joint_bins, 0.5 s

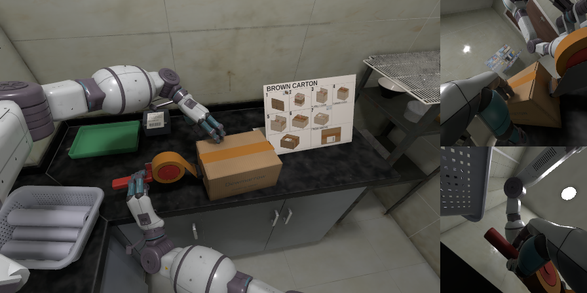R joints 44 -5 -93 71 -111 -69 117, 468 432 94, 86 51 1, -8 12 99, 16, tips 23 40 153, 31 77 154, 6 75 153. L joints 87 51 -88 68 145 -76 -115, 714 285 133, 7 -40 -91, 36 86 -36, 90, tips 21 -2 153, 30 -113 154, 5 -113 154. Torso joints 525. Base. Head 20 46. Camera 156 28 701, 65 24 -72, 35 -94 0

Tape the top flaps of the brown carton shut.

127 127 127 121 126 125 133 1 128 128 128 128 128 128 128 128 128 128 128 128 128 128 128 128 162 128 128 128 127 128 128 128 128 128 128 128 128 128 128 128
